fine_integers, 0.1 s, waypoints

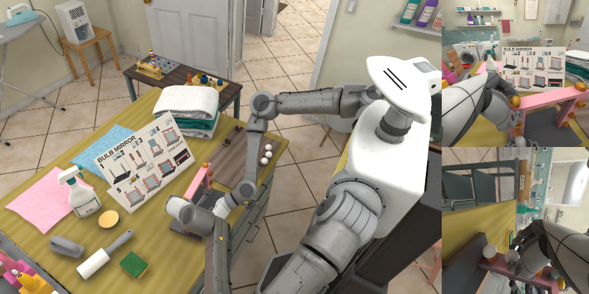R 516 228 120, 80 14 -58, -18 98 0, 23, tips 15 30 133, 26 69 135, 5 69 135, -11 46 60. L 563 233 209, 11 -54 -84, -99 -16 -3, 23, tips 17 -37 132, 27 -76 136, 10 -77 136, -11 -47 60. Base. Camera 158 669 1120, 35 -60 -72, -87 -50 -1
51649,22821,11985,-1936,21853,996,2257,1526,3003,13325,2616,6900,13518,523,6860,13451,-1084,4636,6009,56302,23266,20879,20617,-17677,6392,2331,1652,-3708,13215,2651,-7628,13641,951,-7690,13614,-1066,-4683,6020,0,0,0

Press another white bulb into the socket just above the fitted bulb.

53677,22896,11989,-1889,21728,963,849,2017,7157,11449,2226,4726,12717,596,4927,12569,-1079,4548,6072,55595,22863,19893,20465,-17663,6027,927,2040,-7074,11500,2197,-4588,12638,517,-4773,12393,-1064,-4622,6054,-13,74,2
